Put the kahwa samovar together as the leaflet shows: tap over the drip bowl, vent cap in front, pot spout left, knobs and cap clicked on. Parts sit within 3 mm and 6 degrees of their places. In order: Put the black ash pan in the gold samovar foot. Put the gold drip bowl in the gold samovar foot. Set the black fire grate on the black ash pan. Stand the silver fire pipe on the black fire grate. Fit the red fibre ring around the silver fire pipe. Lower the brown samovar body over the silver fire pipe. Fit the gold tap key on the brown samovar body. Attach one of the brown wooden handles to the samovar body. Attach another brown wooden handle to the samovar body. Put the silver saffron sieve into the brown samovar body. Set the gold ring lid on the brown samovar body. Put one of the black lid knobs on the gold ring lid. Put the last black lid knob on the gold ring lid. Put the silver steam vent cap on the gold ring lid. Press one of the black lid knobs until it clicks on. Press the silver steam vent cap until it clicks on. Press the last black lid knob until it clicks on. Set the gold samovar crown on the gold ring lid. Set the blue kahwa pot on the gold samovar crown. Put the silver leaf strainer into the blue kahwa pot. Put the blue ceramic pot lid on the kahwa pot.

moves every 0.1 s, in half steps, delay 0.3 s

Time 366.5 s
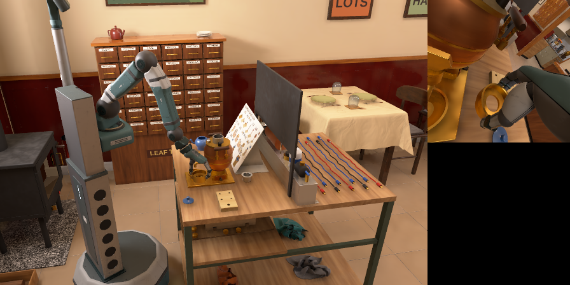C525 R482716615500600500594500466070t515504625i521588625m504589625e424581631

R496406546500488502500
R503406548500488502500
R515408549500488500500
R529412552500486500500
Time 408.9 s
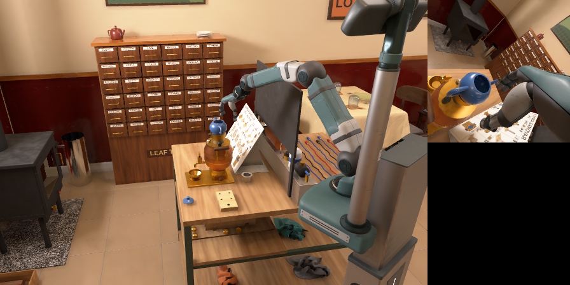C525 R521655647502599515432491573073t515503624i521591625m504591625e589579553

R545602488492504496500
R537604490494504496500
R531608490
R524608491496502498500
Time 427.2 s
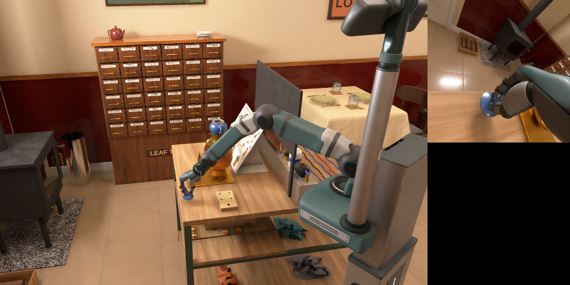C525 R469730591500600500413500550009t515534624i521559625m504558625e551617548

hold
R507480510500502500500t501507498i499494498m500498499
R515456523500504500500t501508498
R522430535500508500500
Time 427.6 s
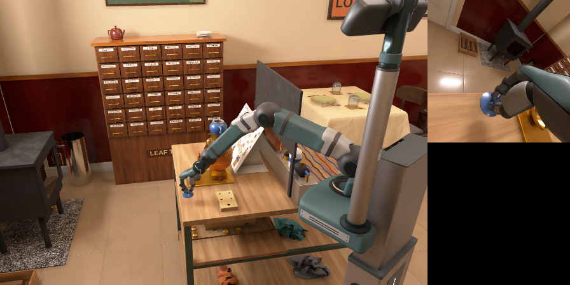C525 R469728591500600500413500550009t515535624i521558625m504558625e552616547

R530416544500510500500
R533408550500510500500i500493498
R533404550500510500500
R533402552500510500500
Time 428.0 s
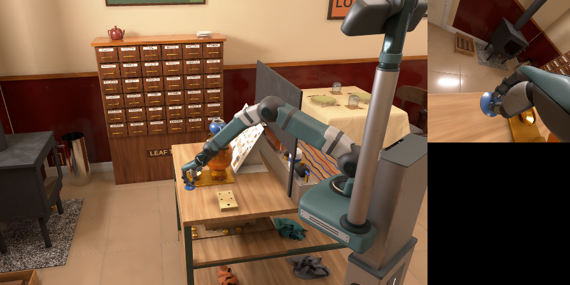C525 R472718596500600500415500553009t515535624i521558625m504558624e555610548

R533402552500510500500
R535402552500510500500
R535400552500510500500
R533402550500510500500
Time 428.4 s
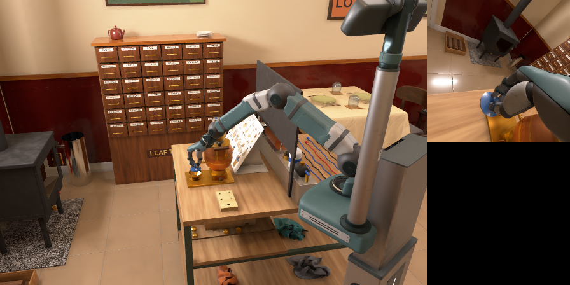C525 R479698606499600500420499559009t515535624i522558625m504558624e563598549

R533402552500510500500
R533402552500510500500
R537402554500510500500
R539406556500512500500
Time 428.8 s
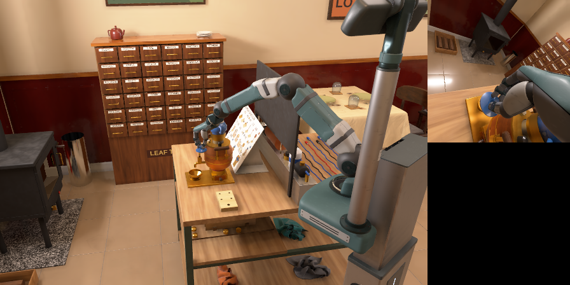C525 R486678617499600500424499565009t515535624i522558625m504558624e571589549

R541410560500512500500
R542424568500514500500
R546438573500514502500
R546464571500514502500
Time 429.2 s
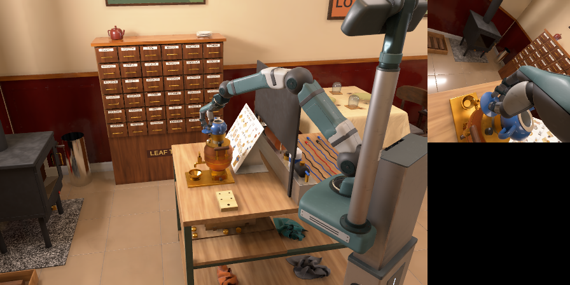C525 R493658628498600500430499571009t515535624i522558625m504558624e578584550

R541486562500512500500
R528506548500508500500
R518514531
R511512517502502500500
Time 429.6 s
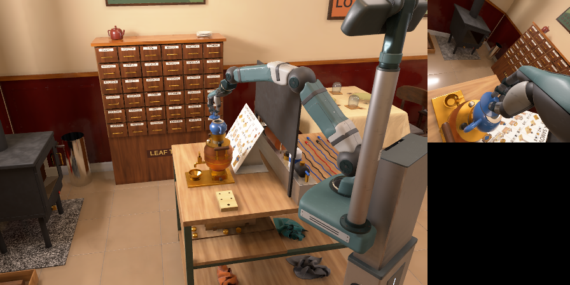C525 R502647641498600500437498578009t515535624i522558625m504558624e581584554

hold
hold
hold
hold
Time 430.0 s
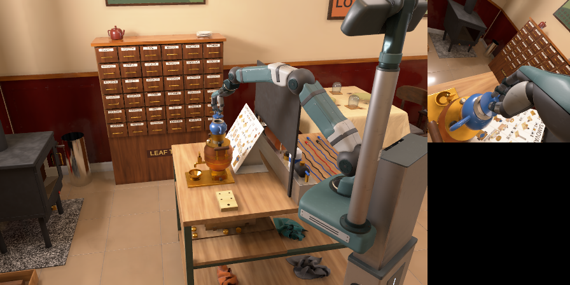C525 R506649647498600501439498579009t515535624i522558625m504558624e582587557

R500504500
R498508498
R498512498
R500512500
R500512500
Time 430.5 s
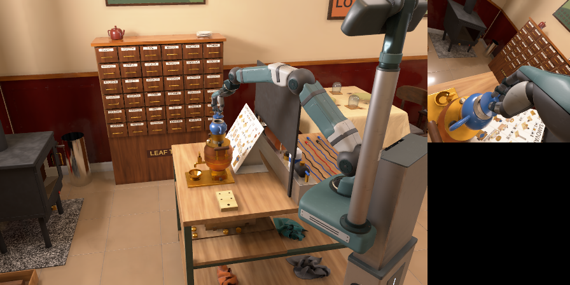C525 R506650647498600501439498579009t515535624i522558625m504558624e582587557

R500510500
R500510498
R500510500500502500500
R500510500
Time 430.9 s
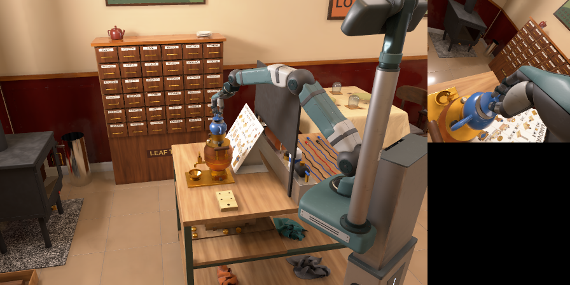C525 R505652647498600501439498579009t515535624i522558625m504558624e582587558

R500508500t502509497i499492497m500498500
R500504500500500500500
R500502500t502507498i499494498m500499500
Rt500502500i500498500
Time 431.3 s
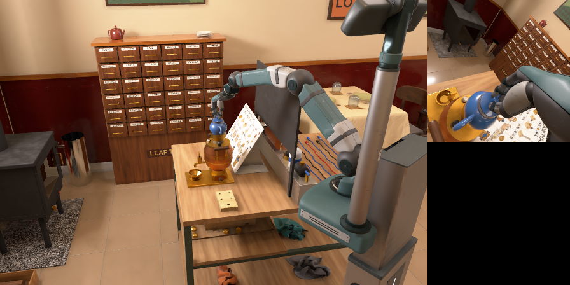C525 R505654647497600500440498580008t515535624i522558625m504558624e582588558

Rt500499500i500501500m500501499
Rt500497500i500503500m500504500
Rt500495500i500505500m500506500
Rt500494500i500508500m500507501
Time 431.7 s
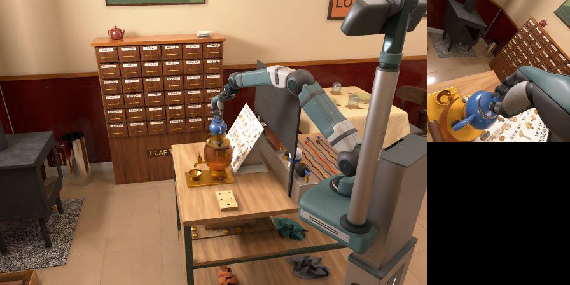C525 R505655647497600500440498580010t516534624i521559626m504558625e581588558

Rt500496500i500506499
hold
Ri500501500
hold
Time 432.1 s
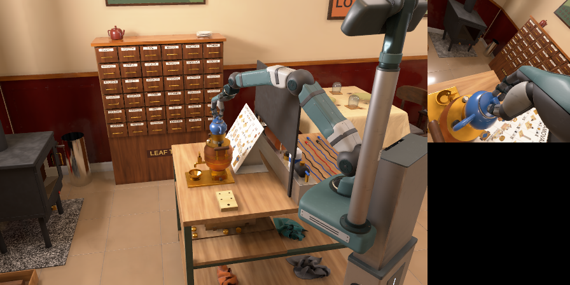C525 R505655647497600500440498580023t515528624i521566625m504565625e581588558

Ri500499500
Ri500499500
hold
R500496500
R500478500
R502458502t500497500i500503500m500504500
R507444516500500498500
R516442531500502496500
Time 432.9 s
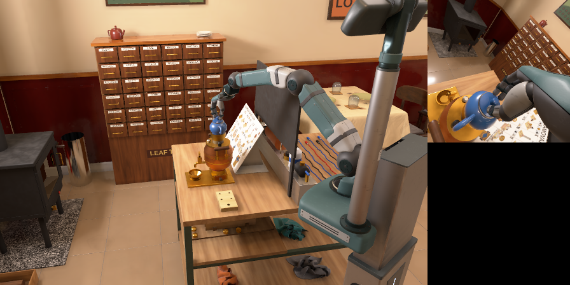C525 R505654647497600500440498580024t515527624i521566625m504566625e581588558

R522446543498504496500
R524452545
R520462537500504498500
R515474527500504500500
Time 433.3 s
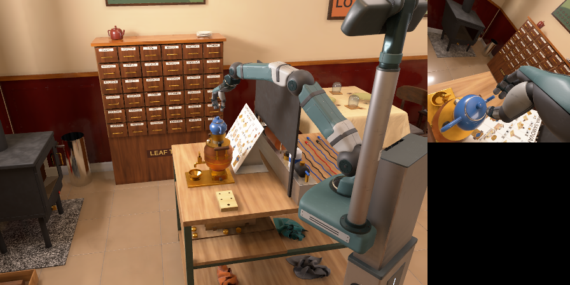C525 R508642652499600500441500580030t515525624i521569625m504569625e582590560

R509486515
hold
hold
hold
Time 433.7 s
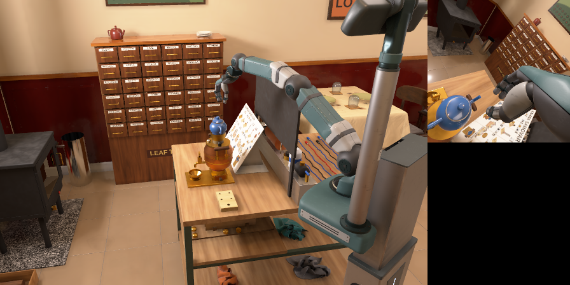C525 R511636658500600500443500582030t515525624i521569625m504570625e581595564

R509500490t500488500i500512500m500512500
R519500477t500476500i500524500m500523500
R532498458t500472500i500527500m501525500
R543498442m501518500
R552498431
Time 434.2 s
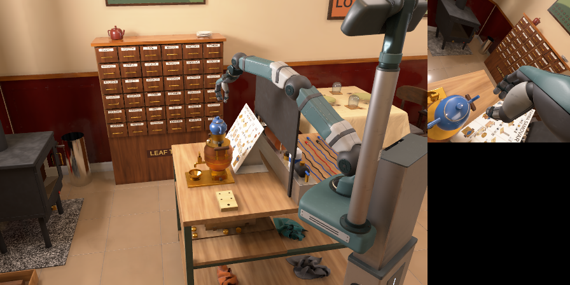C525 R512636658500600500443500582035t515522624i521572625m504572625e582594564

R556498425500500500500
R552500429
R543502438
R532502456
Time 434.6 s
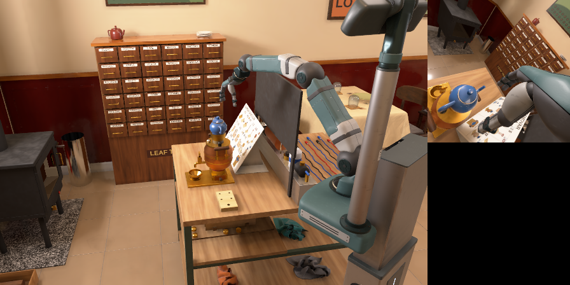C525 R520636647500600500443500582089t515495624i521598626m504598626e590578553

R524500469
R513500485
R504500494
hold
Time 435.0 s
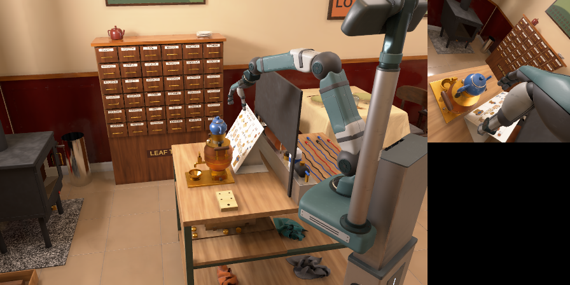C525 R530636633500600501443499582090t515494624i521599625m505599626e599567539

hold
hold
hold
hold
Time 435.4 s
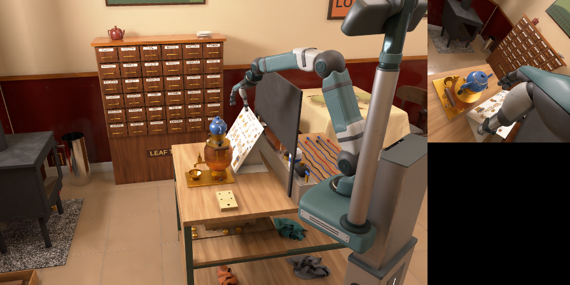C525 R531636632500600500443500582090t515494624i521599625m505599626e600567539

hold
hold
hold
hold
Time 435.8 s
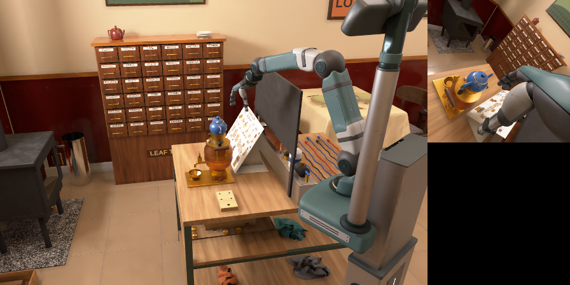C525 R531636632500600500443500582090t515494624i521599625m505599626e600567539

hold
hold
hold
hold
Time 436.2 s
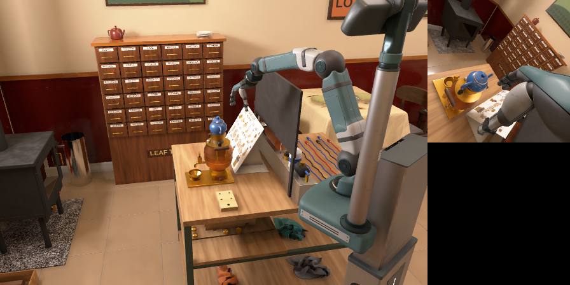C525 R531636632500600500443500582090t515494624i521599625m505599626e600567539

done
